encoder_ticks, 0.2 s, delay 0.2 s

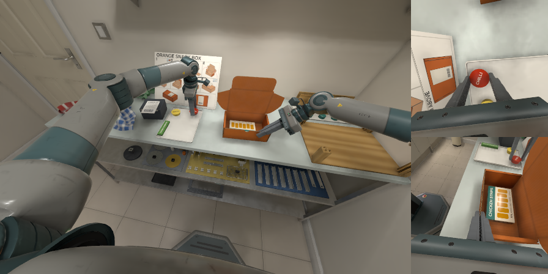R joints 87 49 -99 93 -56 55 -63, 632 -167 903, -3 66 -75, 100 3 0, 2. L joints 86 24 -89 61 -96 84 -50, 785 203 885, 8 0 -100, -100 -4 -8, 54. Torso joints 672. Base. Head 10 48. Camera 134 13 1395, 66 12 -75, 17 -98 0
3038,2609,922,3105,1416,2669,1328,2,3029,2318,1033,2746,959,3007,1482,54,672,0,0,2048,2163,2594

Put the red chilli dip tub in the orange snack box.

3034,2609,923,3103,1419,2668,1325,0,3060,2318,1042,2747,975,3040,1480,44,672,0,0,2048,2164,2593
